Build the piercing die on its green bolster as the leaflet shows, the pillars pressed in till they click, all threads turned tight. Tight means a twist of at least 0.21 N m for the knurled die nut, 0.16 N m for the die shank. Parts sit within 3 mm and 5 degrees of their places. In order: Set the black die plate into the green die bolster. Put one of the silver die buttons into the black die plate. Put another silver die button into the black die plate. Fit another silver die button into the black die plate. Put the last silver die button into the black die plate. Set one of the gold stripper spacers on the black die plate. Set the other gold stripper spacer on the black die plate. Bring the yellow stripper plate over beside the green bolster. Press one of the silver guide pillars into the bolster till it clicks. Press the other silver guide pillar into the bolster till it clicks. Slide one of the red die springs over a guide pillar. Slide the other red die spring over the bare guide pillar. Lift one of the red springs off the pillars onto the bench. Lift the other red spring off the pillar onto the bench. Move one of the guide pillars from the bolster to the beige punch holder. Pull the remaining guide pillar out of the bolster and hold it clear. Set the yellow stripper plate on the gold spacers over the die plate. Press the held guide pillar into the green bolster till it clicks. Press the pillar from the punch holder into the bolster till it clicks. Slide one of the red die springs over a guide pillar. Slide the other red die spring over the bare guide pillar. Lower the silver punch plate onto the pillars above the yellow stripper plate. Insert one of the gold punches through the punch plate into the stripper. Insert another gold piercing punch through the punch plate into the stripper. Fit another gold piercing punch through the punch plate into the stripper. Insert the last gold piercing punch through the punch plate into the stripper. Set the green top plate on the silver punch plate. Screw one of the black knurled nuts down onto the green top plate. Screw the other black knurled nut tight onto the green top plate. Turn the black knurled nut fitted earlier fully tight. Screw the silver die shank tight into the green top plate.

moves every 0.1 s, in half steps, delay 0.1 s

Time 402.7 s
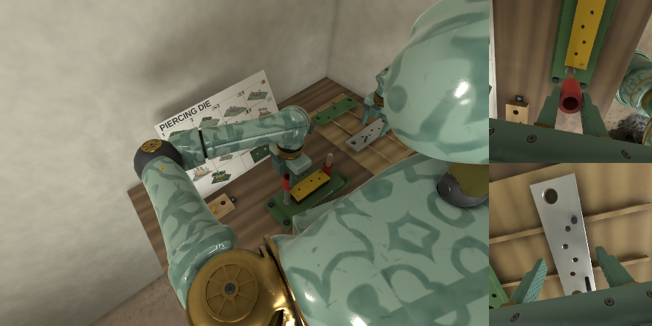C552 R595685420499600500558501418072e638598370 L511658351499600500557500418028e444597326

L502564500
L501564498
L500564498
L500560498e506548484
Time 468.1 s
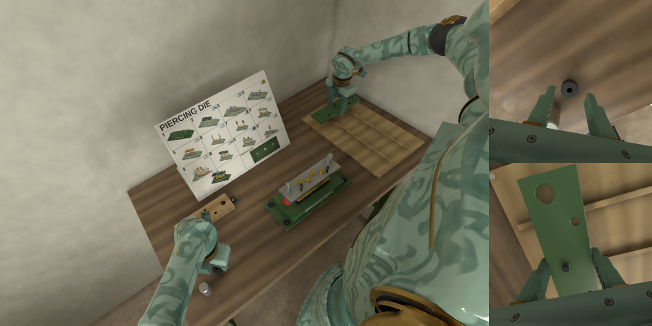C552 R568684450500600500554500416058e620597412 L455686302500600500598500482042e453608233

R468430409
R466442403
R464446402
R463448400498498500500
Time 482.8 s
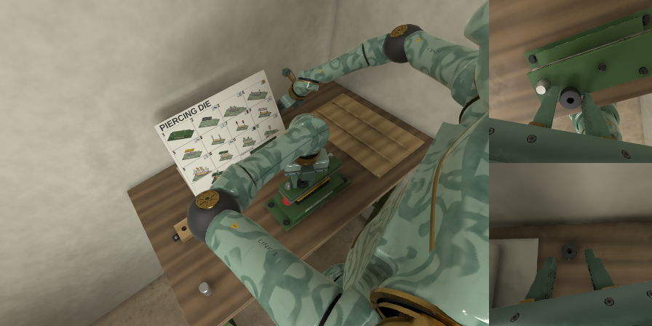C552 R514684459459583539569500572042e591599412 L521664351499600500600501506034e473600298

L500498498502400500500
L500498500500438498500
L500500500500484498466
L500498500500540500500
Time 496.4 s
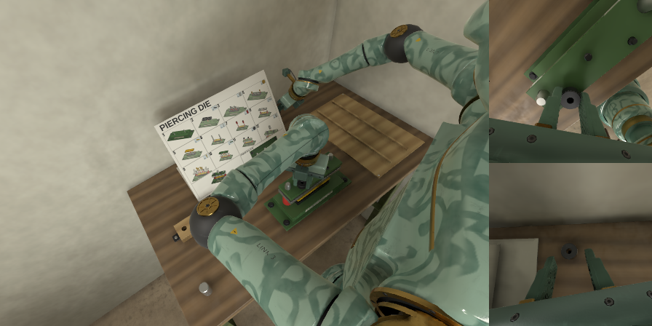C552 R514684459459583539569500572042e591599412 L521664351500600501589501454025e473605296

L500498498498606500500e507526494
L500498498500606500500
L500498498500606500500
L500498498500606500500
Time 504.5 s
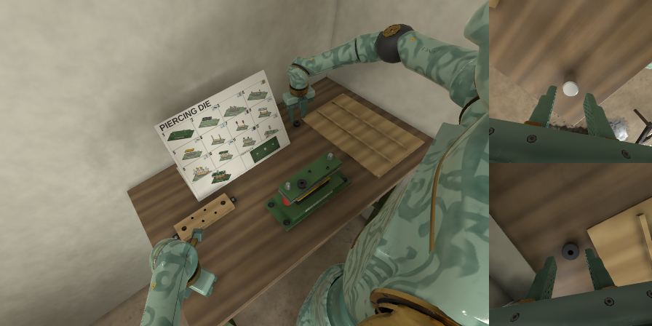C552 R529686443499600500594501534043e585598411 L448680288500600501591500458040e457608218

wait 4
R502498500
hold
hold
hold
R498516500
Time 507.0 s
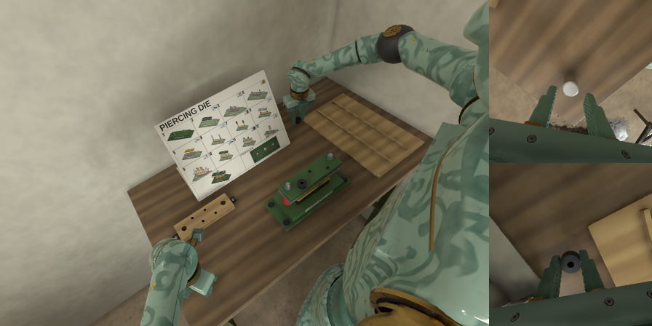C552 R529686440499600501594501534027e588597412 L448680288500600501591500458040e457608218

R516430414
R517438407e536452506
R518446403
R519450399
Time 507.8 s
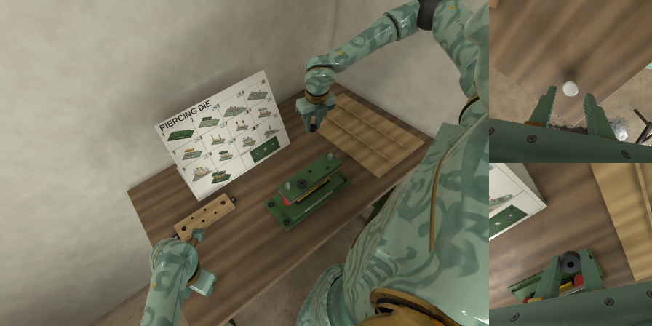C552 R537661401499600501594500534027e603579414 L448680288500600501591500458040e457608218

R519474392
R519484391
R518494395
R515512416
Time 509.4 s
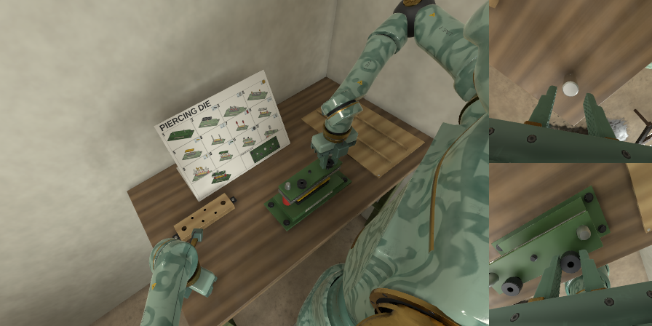C552 R542663366500600500594500534027e591582414 L448680288500600501591500458040e457608218

R500508500
hold
hold
hold
R502504500500544500500
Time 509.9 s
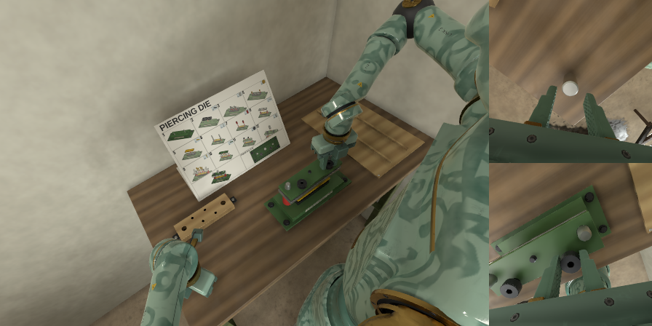C552 R542664366499600500594500534027e591583413 L448680288500600501591500458040e457608218

R502504500500588500500
R500504500500606500500
R500504500500606500500
R500504500500606500500
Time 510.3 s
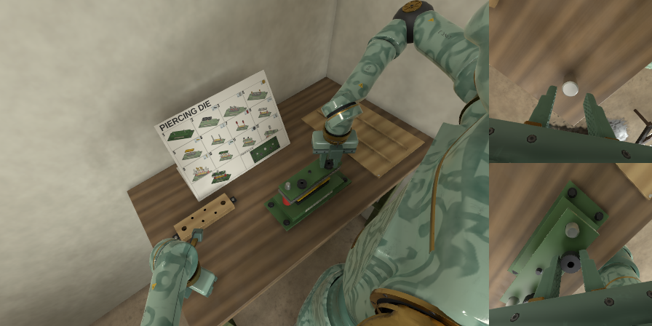C552 R543664366500600501599500484027e592587414 L448680288500600501591500458040e457608218

R500504500500608500500
R500504500500608500500
R498504500500606500500
R499504502500606500500
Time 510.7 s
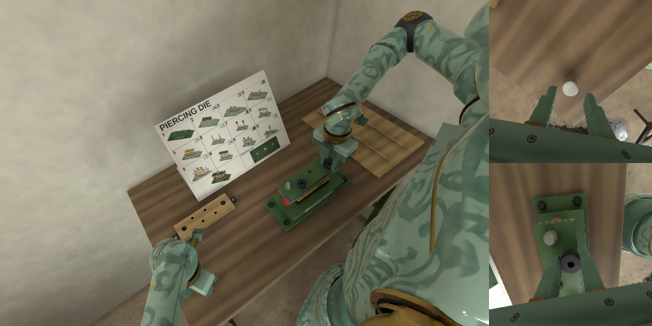C552 R543664366500600501559500419027e595593414 L448680288500600501591500458040e457608218

R499504502500606502500e507526494
R499504502502608501500
R499504502500608502500
R499504502500608502500
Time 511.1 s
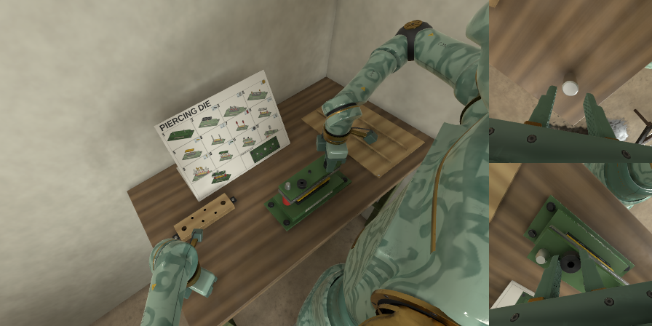C552 R543664366500600500485500401027e597599413 L448680288500600501591500458040e457608218

R499504504502608500500
R499504504502608500500
R499504504502608501500
R499504504502608500500
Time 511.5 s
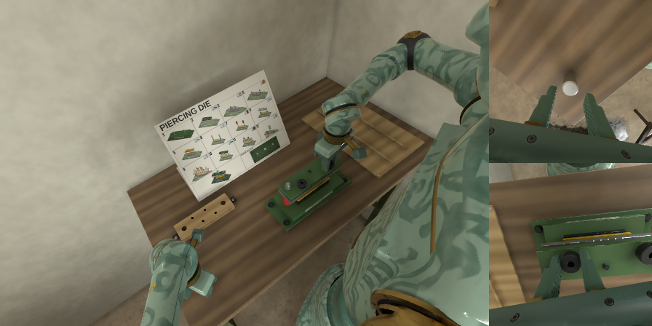C552 R543664365500600500419500441027e599605412 L448680288500600501591500458040e457608218

R499504506502608500500
R501504506502608500500
R501502506502608500500
R501502506502606500500e505516495
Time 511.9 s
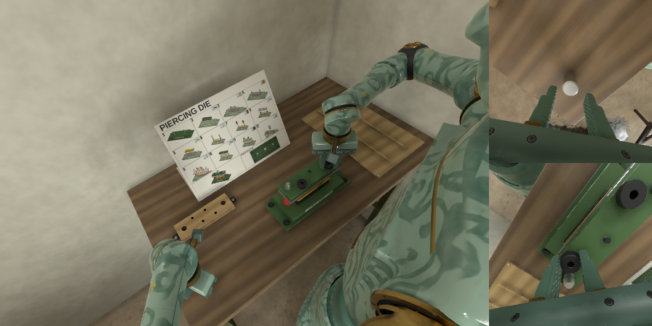C552 R542664365500600500401500515027e600612410 L448680288500600501591500458040e457608218

R501502506502608500500e503510497
R503502505502608500500
R503502505502600500500
R503502503502564500500
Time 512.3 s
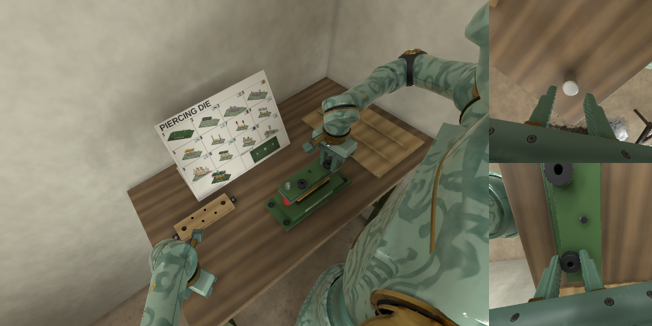C552 R542664366500600500434500575027e601616408 L448680288500600501591500458040e457608218

hold
hold
hold
R503502503500502500510
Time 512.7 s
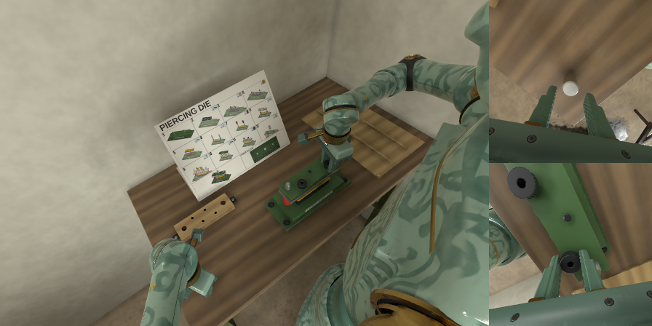C552 R542664366500600500466500594027e601618407 L448680288500600501591500458040e457608218

R504500501500494500507
R504500501502456500500
R500498500502416500500
R500498498500398500500
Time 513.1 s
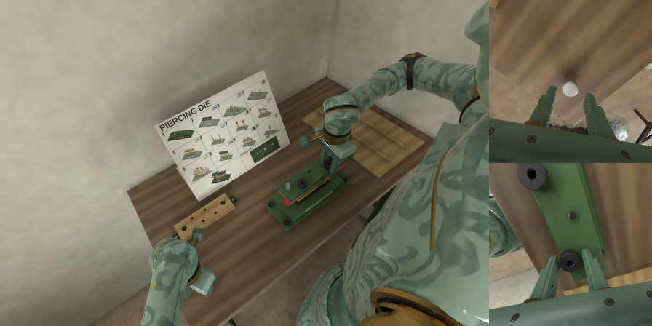C552 R543664366500600500454499589034e601617408 L448680288500600501591500458040e457608218

R500500498500396498500
R500500500500394498500
R500498500500394500500
R502498500500394500500
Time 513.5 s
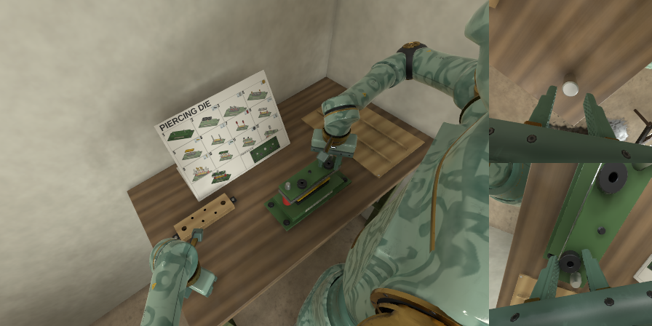C552 R542664366500600501402500522034e599611410 L448680288500600501591500458040e457608218

R502498500500394500500
R500498500500396500500
R500500500500396500500
R500500500500394498500
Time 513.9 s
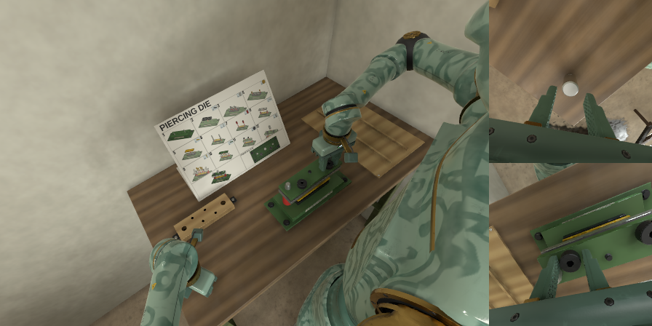C552 R542664366500600501415500447034e598605412 L448680288500600501591500458040e457608218

R502498500500394498500
R500498500500396500500e491466506
R500500500498396500500
R502498500500394498500
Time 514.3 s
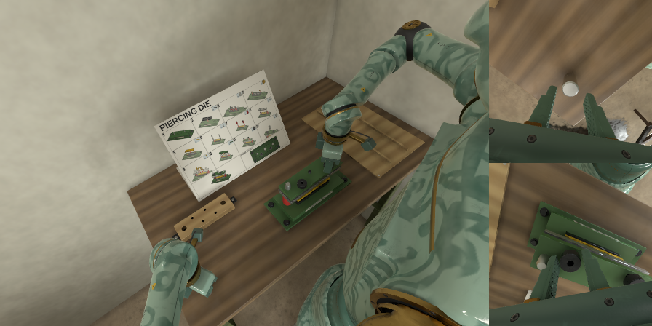C552 R542664366500600501478501403034e596598413 L448680288500600501591500458040e457608218

R501498498500394498500
R500498498500394500500
R500500500500394500500
R500500500500396500500
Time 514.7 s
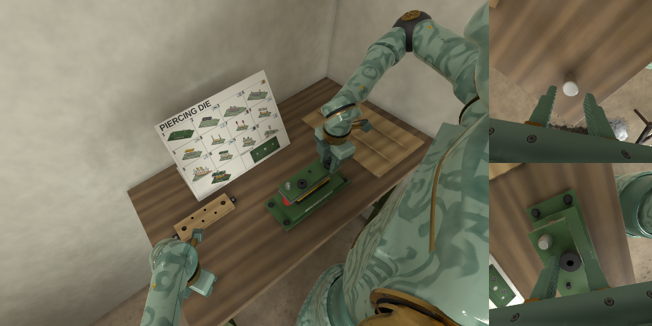C552 R542664366500600501545501411034e594592414 L448680288500600501591500458040e457608218

R500498500500394500500
R500498500500394498500
R500500500500396498500
R502500500500396500500
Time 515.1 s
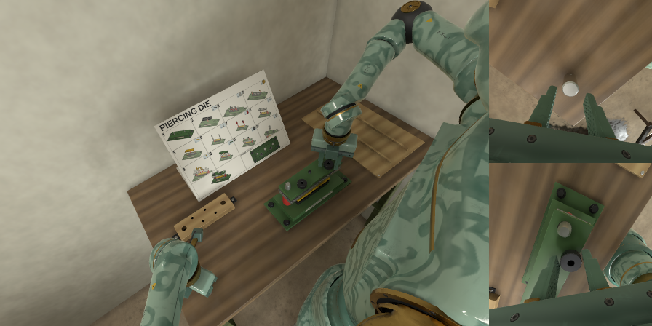C552 R542664366500600501598500478034e591586414 L448680288500600501591500458040e457608218

R502498500500396500500e486468495
R502498500500394498500
R500500500500402498500
R500500500500438500500
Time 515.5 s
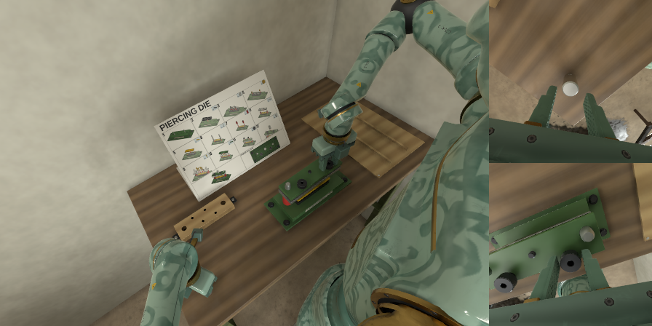C552 R542664366500600501585500553034e589580413 L448680288500600501591500458040e457608218

R500498500500484500466
R502498500500540500500
R500500498500584500500
R500500498500604500500
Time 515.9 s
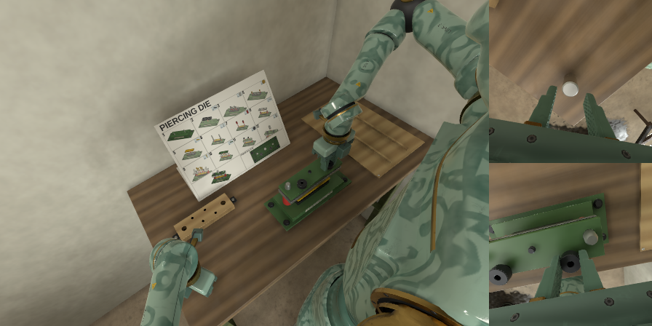C552 R542664366500600501587500550025e588579413 L448680288500600501591500458040e457608218

R500500498500606500500
R500500498500606500500
R500500498500606500500
R500500498500606500500
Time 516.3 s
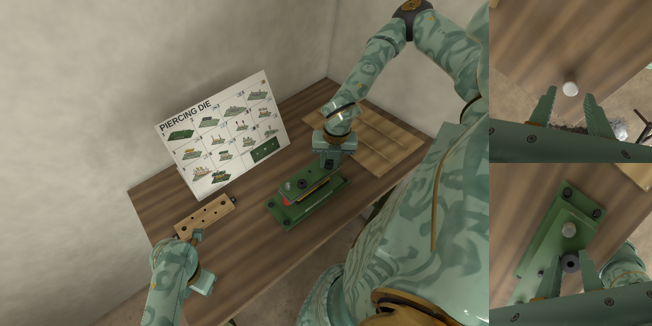C552 R543664366500600500597500475025e591585414 L448680288500600501591500458040e457608218

R500500498500606500500e508526500
R500500498500606500500
R500500498500608500500
R500500498502608500500
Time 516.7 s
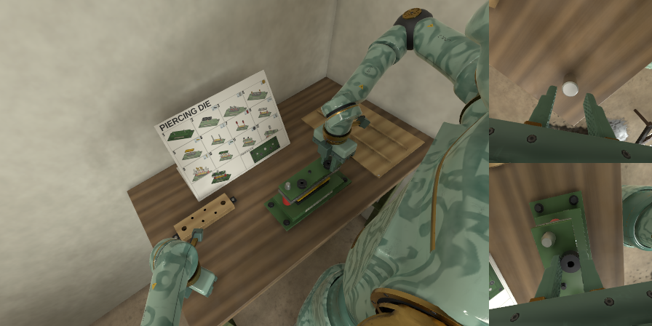C552 R543664366500600500550500414025e594591414 L448680288500600501591500458040e457608218

R498500499502606500500
R498500499500606502500
R498500500500606502500
R498498500500604502500
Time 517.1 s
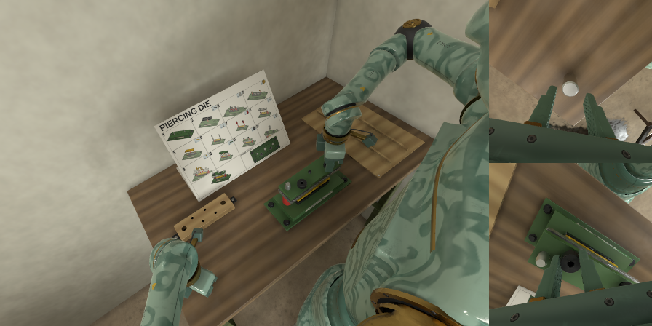C552 R543664366500600500474500403025e596597413 L448680288500600501591500458040e457608218

R498498500502604501500
R498498500502606501500e503522495
R500498500502606500500
R500498500502606500500
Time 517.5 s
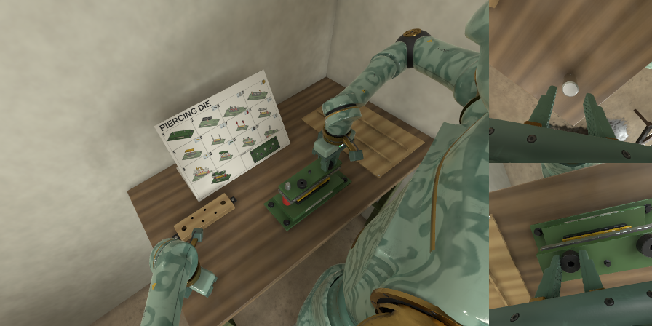C552 R542664366500600500413500450025e598603412 L448680288500600501591500458040e457608218

R500498500502606500500
R500498500502606500500
R500498502502604500500
R500498502502604500500
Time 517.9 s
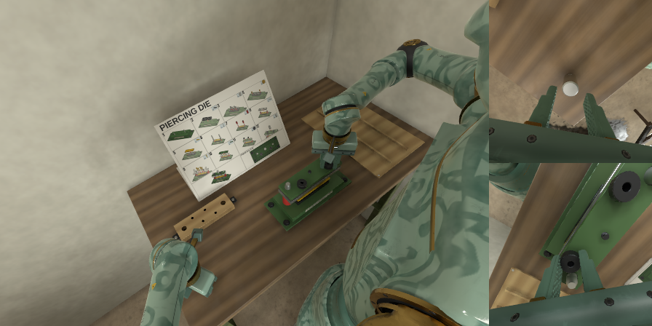C552 R542664366500600500403500526025e599609411 L448680288500600501591500458040e457608218

R502498500502606500500
R502498500502606500500
R502498500500598500500
R502498500500562500500
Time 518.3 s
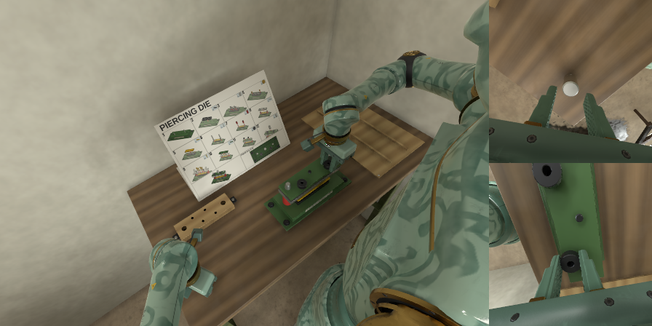C552 R542664366500600500449500586025e600616408 L448680288500600501591500458040e457608218

hold
hold
R502498500500500500500
hold
R502498500500492500510
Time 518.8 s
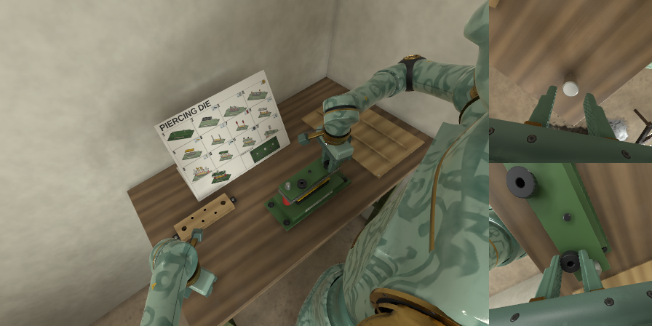C552 R542664366500600500466499594025e601618407 L448680288500600501591500458040e457608218

R502498500500456500509
R502498500500416500500
R500500500500398500500
R500500500500396498500
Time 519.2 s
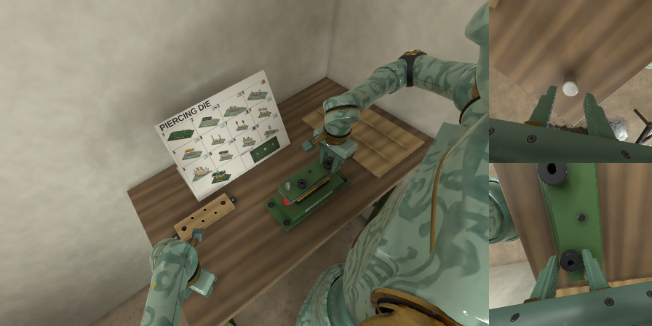C552 R542664366500600501431499572034e601616408 L448680288500600501591500458040e457608218

R500498500500396498500
R500498500500394500500
R500500500500394500500
R502500500500396500500
